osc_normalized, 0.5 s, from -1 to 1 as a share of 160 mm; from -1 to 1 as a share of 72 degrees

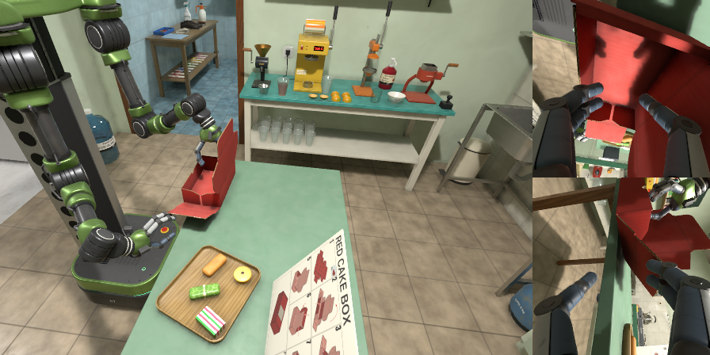R 452 -286 795, 58 81 -11, 7 8 99, 68, tips 0 -43 145, 12 42 146, -12 42 146. L 520 2 881, -1 -35 -94, 99 14 -6, 50, tips 0 34 146, 12 -33 146, -12 -33 146. Base. Camera 832 -905 1534, -7 79 -61, 99 12 4

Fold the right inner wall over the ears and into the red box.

[-0.001, 0.050, -0.050, -0.001, 0.001, -0.023, -0.09, 0.000, 0.000, 0.000, 0.000, 0.000, 0.000, 0.000, 0.000, 0.000, 0.037, 0.017, -0.419, 0.010, -0.002, -0.014, 0.21, 0.000, 0.000, 0.000, 0.000, 0.000, 0.000, 0.000, 0.000, 0.000, 0.000, 0.000, 0.000]
